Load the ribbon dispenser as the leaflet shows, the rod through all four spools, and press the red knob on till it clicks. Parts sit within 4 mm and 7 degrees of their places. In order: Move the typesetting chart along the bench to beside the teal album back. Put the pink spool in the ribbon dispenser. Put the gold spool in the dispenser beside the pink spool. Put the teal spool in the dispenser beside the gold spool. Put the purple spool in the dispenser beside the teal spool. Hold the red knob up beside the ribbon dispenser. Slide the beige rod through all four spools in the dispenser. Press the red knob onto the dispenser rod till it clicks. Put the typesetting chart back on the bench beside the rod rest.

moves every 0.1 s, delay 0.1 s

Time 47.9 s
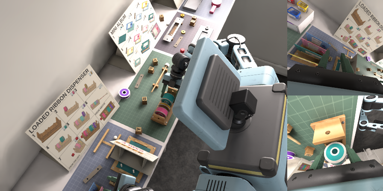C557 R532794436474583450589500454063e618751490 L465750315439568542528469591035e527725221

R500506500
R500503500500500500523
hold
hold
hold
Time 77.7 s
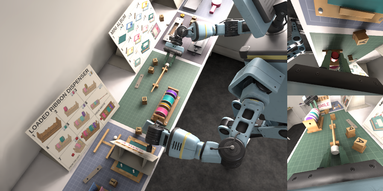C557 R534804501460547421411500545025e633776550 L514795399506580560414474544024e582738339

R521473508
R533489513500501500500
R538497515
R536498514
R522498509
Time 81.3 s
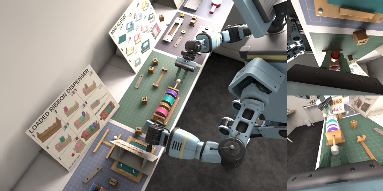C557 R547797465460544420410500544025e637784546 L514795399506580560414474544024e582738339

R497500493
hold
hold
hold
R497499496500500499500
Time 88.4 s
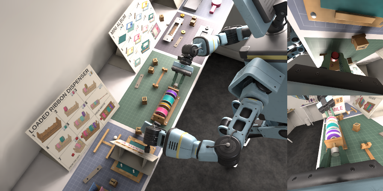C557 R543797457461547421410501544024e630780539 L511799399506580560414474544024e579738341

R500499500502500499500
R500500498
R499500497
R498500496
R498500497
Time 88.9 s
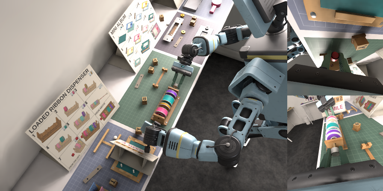C557 R542796457462549421410501544024e629779538 L512799400506580560414474544024e579738341

R499500497
R499500497
R499500497
hold
hold
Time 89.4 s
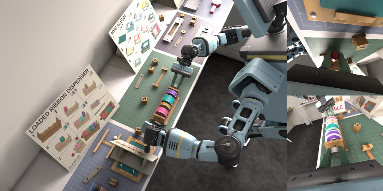C557 R542797455461549422411501545024e629779537 L511799400506580560414474544024e579738341

hold
R501500500500500500510
hold
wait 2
R500500501
R501500502
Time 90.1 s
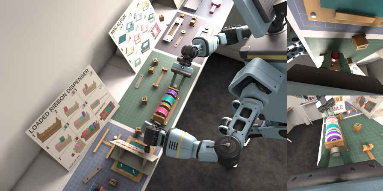C557 R542797455461549422411501545034e629779537 L511799400506580560414474544024e579738341

R501500503
R501500504
R501500503
hold
hold
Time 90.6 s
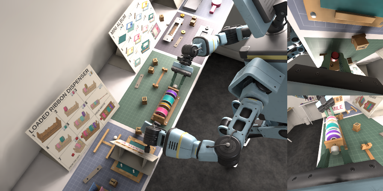C557 R542796457461549422411501545034e629779538 L511799400506580560414474544024e579738341

R500500500500500500466
hold
hold
hold
R500500499
R498500497 L502496500
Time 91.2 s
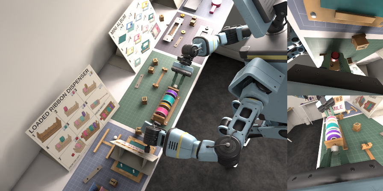C557 R542797457461549422411501545025e629779538 L511799400506580560414474544024e579738341

R497500494 L503492500
R496500492 L503490499
R497500492 L503490499
R498500495 L502493500
L501498500
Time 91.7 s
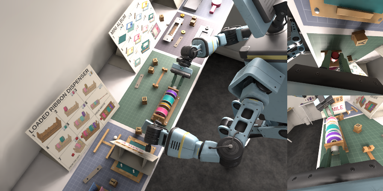C557 R541796454461549422411501545024e628778535 L513795399506580560414473544024e581738340

hold
hold
hold
L501501505500499499500
L502502511
L503501512
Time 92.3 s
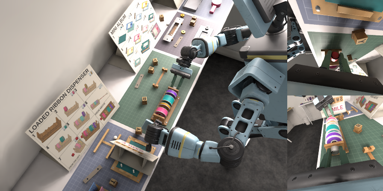C557 R541797453461549422411501545024e628778535 L513795400506580560414474543024e581738340

L504500510
R499500497 L504500509
R498500495 L506500511
R497500492 L507500514
R496500489 L508500516
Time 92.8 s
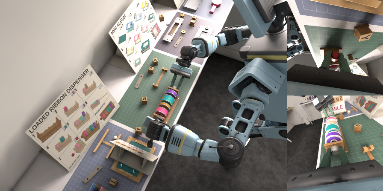C557 R541797454461549422411501545025e628778535 L514795404505581559413474543025e581738340

hold
hold
hold
R499500494 L502500506
R501500497 L501500502
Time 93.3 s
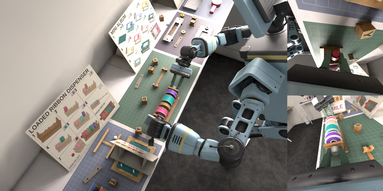C557 R540797454462550422411501545024e627778535 L515795405505581559413474543024e582738340

R501500498 L499500499
L498500497
L498500497
hold
hold
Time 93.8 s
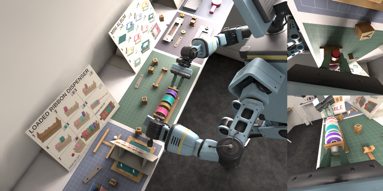C557 R541797453461549422411501545024e628778535 L515795405506580560413474543024e581738340

hold
L497499493497504506500
R500500500500499500510 L494498487494508512500
L495499489494509515500
R501500500 L497501494494509515500
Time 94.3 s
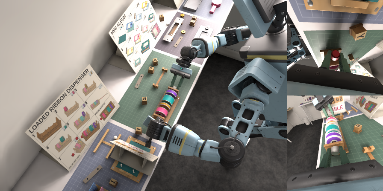C557 R541797453461549422411501545033e628778535 L513794401501583556420467551024e582739339

L499501496493509514500
L499501497493509514500
L499501496493510515500
L499501496494510515500e510499495
L499500497494509514500e511500495
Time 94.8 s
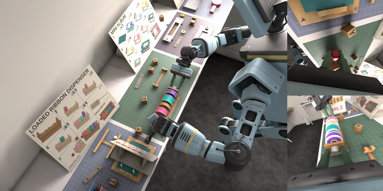C557 R541797453462549421410501544034e628778535 L512795399486588546442455568024e587740337

L499500497493509514500
L499500497493510515500
L499501497494510515500
R500500501 L499500497494509514500
L499499498494509514500
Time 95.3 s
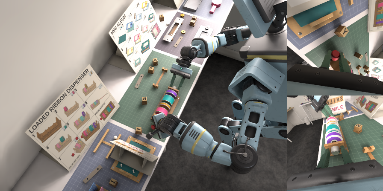C557 R541797453462549421410501544034e628778535 L512795398470587540469452582024e593741334

R501500502 L499500498494509515500
L499500497493509515500
L499499497493509514500e512500496
R500501500500500500466 L499499498494510514500
R500500501 L500500498494510514500
